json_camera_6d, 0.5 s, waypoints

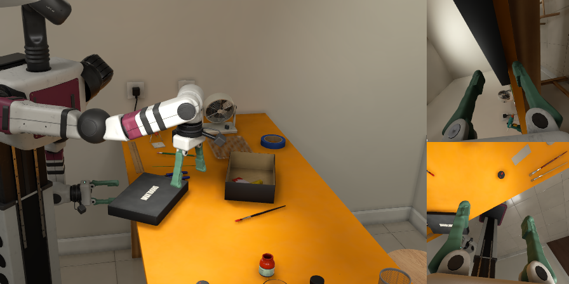R -64 86 1434, -3 91 40, -53 32 -78, 100. L -359 183 1993, 99 -2 14, -3 91 41, 56. Camera 1761, 3 -91 -40
{"right": {"position": [-0.064, 0.086, 1.434], "rotation": [0.845, 0.241, -0.477, -0.534, 0.324, -0.781], "gripper": 0.100}, "left": {"position": [-0.359, 0.183, 1.993], "rotation": [0.136, 0.408, -0.903, -0.034, 0.913, 0.408], "gripper": 0.056}}

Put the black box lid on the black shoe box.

{"right": {"position": [-0.064, 0.087, 1.434], "rotation": [0.845, 0.241, -0.477, -0.534, 0.325, -0.781], "gripper": 0.100}, "left": {"position": [-0.322, 0.189, 1.981], "rotation": [0.145, 0.408, -0.901, -0.033, 0.912, 0.408], "gripper": 0.056}}
